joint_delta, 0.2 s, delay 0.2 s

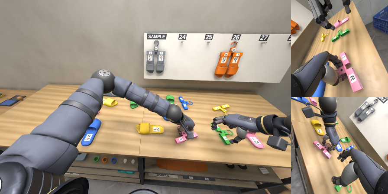R joints 76 74 -74 121 91 -57 -3, 463 -231 129, 1 2 -100, 65 76 2, 60, tips 15 9 124, 24 84 125, 6 84 125, -10 40 66, -21 39 59. L joints 95 15 -113 103 58 -41 55, 483 -84 26, 0 0 -100, -63 78 0, 23, tips 15 -27 124, 24 -65 125, 7 -66 125, -10 -43 56, -22 -42 51. Torso joints 667. Base. Head 19 40. Camera 131 27 538, 73 25 -64, 32 -95 0

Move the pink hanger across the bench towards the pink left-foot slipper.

R500500500500500500500501t500500500i500500500m500501500r500500500l500500500 L485500497495482504505485t501487497i499507498m500505498r500501500l501501500 B500500500 E501500
